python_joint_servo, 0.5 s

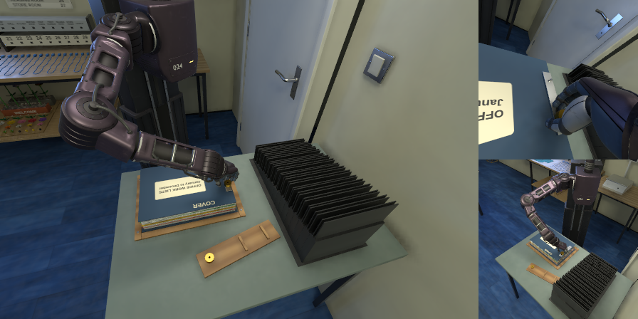R joints 75 52 -111 99 116 -39 -73, 399 -136 81, 0 0 -100, -13 99 0, 22, tips 13 23 105, 17 56 105, 3 58 106, -10 61 103, -23 59 91. Torso joints 738. Base. Camera 703 -519 660, -39 61 -70, 81 59 6
arm.servo_j([1.307, 0.907, -1.944, 1.725, 2.018, -0.677, -1.269])
arm.gripper.move(0.022)
arm.move_thumb(0.013, 0.023, 0.105)
arm.move_index(0.017, 0.056, 0.105)
arm.move_middle(0.003, 0.058, 0.106)
arm.move_ring(-0.010, 0.061, 0.103)
arm.move_little(-0.023, 0.059, 0.091)
torso.move(0.738)
base.move(0.000, 0.000, 0.000)

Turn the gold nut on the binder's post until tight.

arm.servo_j([1.304, 0.870, -1.929, 1.682, 2.027, -0.686, -1.264])
arm.move_thumb(0.012, 0.022, 0.104)
arm.move_index(0.017, 0.057, 0.105)
arm.move_middle(0.003, 0.056, 0.105)
arm.move_ring(-0.010, 0.057, 0.102)
base.move(0.000, 0.000, -0.001)
